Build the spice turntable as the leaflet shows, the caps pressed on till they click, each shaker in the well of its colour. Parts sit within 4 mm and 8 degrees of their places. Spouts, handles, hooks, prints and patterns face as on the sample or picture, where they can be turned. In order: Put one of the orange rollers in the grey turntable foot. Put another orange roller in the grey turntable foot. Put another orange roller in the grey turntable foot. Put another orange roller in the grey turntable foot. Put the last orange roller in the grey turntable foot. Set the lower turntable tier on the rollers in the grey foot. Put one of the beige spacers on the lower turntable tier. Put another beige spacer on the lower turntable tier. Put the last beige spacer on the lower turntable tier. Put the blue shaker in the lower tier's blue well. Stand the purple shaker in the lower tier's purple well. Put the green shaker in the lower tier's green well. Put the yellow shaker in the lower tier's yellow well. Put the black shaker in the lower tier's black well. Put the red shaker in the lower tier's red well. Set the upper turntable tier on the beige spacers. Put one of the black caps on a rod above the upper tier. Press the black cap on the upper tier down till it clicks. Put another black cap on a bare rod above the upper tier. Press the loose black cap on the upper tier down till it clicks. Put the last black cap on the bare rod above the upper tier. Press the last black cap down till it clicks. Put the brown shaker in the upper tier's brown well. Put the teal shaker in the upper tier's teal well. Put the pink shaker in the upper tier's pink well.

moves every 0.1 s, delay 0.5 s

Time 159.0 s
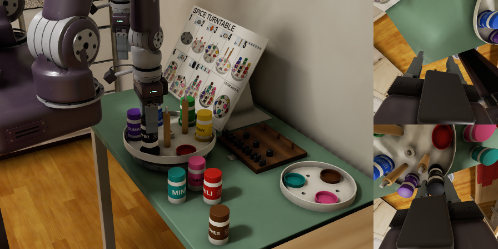C529 R477646516500600500534500406041e473519510 L454628596500600500492500400060e424512572

R499502499
hold
hold
R500500500500500500514
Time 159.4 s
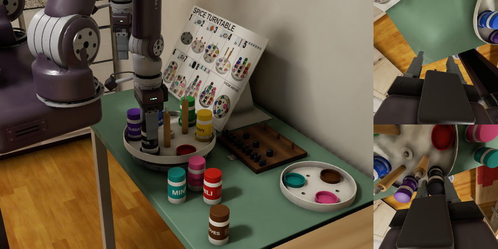C529 R478650516500600500534500406041e476523513 L454628597500600500492500400060e424512572

hold
hold
R499499499
R499497499
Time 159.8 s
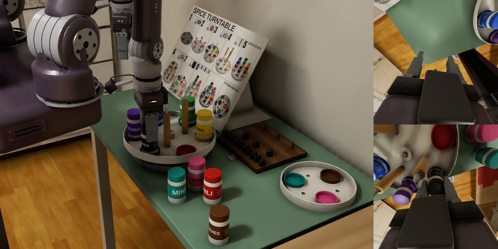C529 R478651516500600500534500406041e476525514 L454628596500600500492500400060e424512572

R499489499
R500481499
R500480499500501500500
R501482498500502500500
